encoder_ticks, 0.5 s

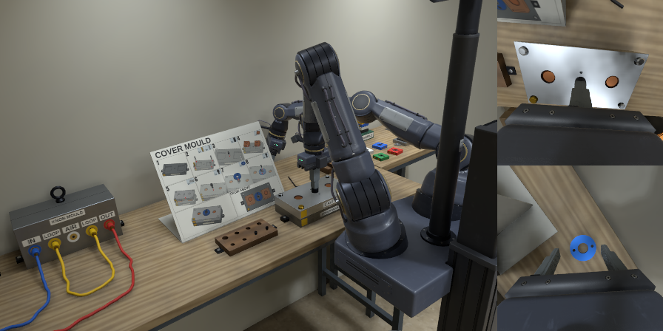R joints -14 80 20 28 -27 65 -37, 696 61 53, 17 30 -94, 87 -49 0, 80. L joints -30 30 -8 115 -20 46 39, 380 83 90, -1 0 -100, 0 -100 0, 0. Torso joints 526. Base. Camera -566 901 732, 78 -47 -41, -54 -84 -7
1893,2959,2272,2372,1744,2790,1629,80,1705,2387,1959,3352,1818,2571,2488,0,526,0,0,2048

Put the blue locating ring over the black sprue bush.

1894,2953,2271,2380,1744,2787,1632,80,1801,2250,1923,3418,1797,2598,2355,24,526,0,0,2048
